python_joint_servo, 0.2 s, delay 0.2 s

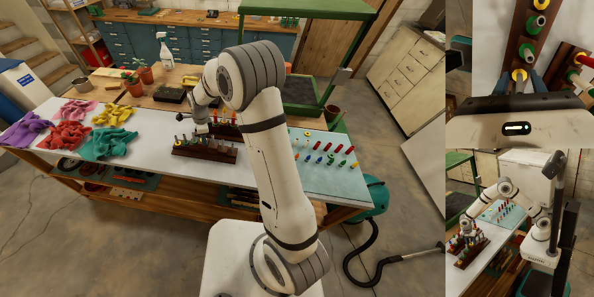R joints -34 35 99 0 46 -74, 516 312 108, 0 0 -100, 95 31 0, 46. Torso joints 562. Base. Camera -1 159 707, 62 7 -79, 11 -99 0
arm.servo_j([-0.599, 0.606, 1.726, 0.003, 0.810, -1.293])
arm.gripper.move(0.046)
torso.move(0.562)
base.move(0.000, 0.000, 0.000)

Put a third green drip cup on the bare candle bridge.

arm.servo_j([-0.596, 0.514, 1.678, 0.003, 0.950, -1.296])
